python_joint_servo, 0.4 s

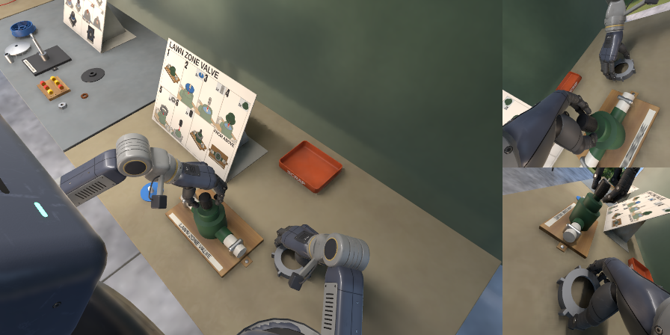R joints 77 21 -85 104 49 -80 -48, 401 -135 21, 0 0 -100, 46 89 0, 91, tips 16 -7 124, 21 100 125, 4 99 125, -13 91 122, -28 92 108. L joints 60 51 -85 119 55 -74 0, 409 105 136, 1 0 -100, -65 76 0, 38, tips 15 -20 124, 24 -73 125, 7 -74 125, -10 -40 67, -21 -39 60. Torso joints 645. Base. Camera 57 -209 831, 56 28 -78, 41 -91 -4
right.servo_j([1.344, 0.362, -1.485, 1.817, 0.852, -1.392, -0.834])
right.gripper.move(0.091)
right.move_thumb(0.016, -0.007, 0.124)
right.move_index(0.021, 0.100, 0.125)
right.move_middle(0.004, 0.099, 0.125)
right.move_ring(-0.013, 0.091, 0.122)
right.move_little(-0.028, 0.092, 0.108)
left.servo_j([1.052, 0.884, -1.478, 2.070, 0.961, -1.297, 0.007])
left.gripper.move(0.038)
left.move_thumb(0.015, -0.020, 0.124)
left.move_index(0.024, -0.073, 0.125)
left.move_middle(0.007, -0.074, 0.125)
left.move_ring(-0.010, -0.040, 0.067)
left.move_little(-0.021, -0.039, 0.060)
torso.move(0.645)
base.move(0.000, 0.000, 0.000)

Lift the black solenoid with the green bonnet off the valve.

right.servo_j([1.328, 0.375, -1.467, 1.832, 0.863, -1.403, -0.818])
right.gripper.move(0.096)
right.move_thumb(0.016, -0.014, 0.123)
right.move_index(0.021, 0.107, 0.124)
right.move_middle(0.004, 0.109, 0.124)
right.move_ring(-0.013, 0.109, 0.121)
right.move_little(-0.028, 0.105, 0.103)
left.servo_j([1.055, 0.883, -1.480, 2.070, 0.960, -1.296, 0.006])
left.gripper.move(0.028)
left.move_thumb(0.015, -0.025, 0.124)
left.move_index(0.024, -0.067, 0.125)
left.move_middle(0.007, -0.068, 0.125)
